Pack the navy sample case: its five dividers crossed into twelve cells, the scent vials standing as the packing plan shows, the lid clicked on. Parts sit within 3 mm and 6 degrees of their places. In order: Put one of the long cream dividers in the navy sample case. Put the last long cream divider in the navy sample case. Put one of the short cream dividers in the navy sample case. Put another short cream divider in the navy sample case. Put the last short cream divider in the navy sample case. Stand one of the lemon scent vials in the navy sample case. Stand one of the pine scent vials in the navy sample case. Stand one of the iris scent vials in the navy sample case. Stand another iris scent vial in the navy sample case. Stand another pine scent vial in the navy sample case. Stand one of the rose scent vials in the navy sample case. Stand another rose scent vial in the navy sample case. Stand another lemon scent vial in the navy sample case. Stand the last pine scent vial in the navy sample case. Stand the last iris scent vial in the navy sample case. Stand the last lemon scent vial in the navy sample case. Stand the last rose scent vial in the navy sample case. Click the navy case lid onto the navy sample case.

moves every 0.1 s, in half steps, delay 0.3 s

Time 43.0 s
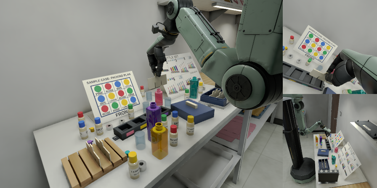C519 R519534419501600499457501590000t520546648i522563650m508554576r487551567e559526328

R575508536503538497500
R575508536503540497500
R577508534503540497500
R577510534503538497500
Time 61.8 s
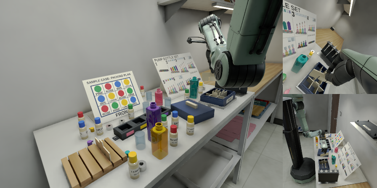C519 R603546458509600500576493564000t520547648i523564650m508554576r487552567e565521355

R507550504501504498500
R499532498
R498512499
hold
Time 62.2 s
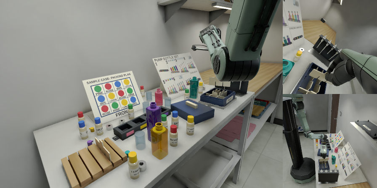C519 R609556461510599499583492555000t520547648i523564650m508554576r487552568e566520358

hold
R500500500501502498500
R498500499503504495500
R496504499504506493500
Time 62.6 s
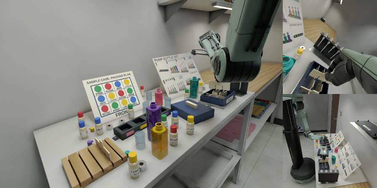C519 R609558461511599500583491554000t520547648i523564650m508554576r487552567e566520358

R498508499
R499516498501502498500
R500522500
R500520500500502500500t503509497
